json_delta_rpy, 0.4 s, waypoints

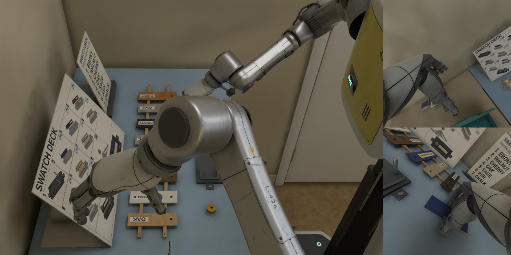R 471 -378 4, 0 0 -100, 99 15 0, 20, tips 15 25 122, 17 76 123, 7 47 73, -11 44 65. L 617 300 479, 0 0 -100, -100 0 0, 104, tips 9 10 133, 25 -112 135, 6 -113 135, -11 -113 131. Base. Camera 527 689 1076, -3 -69 -73, -100 2 2

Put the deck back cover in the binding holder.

{"right": {"position": {"x": -0.1, "y": 0.1, "z": 4.2}, "rotation": {"roll": 0.0, "pitch": 0.1, "yaw": 0.0}, "grip": 0.05, "thumb": {"thumb_x": 0.0, "thumb_y": 5.5, "thumb_z": -1.2}, "index": {"index_x": 0.7, "index_y": -4.2, "index_z": -1.1}, "middle": {"middle_x": 0.0, "middle_y": 1.0, "middle_z": -2.5}, "ring": {"ring_x": 0.0, "ring_y": 1.2, "ring_z": -2.5}}, "left": {"position": {"x": -0.2, "y": -0.1, "z": 0.1}, "rotation": {"roll": 0.0, "pitch": -0.1, "yaw": 0.0}}}
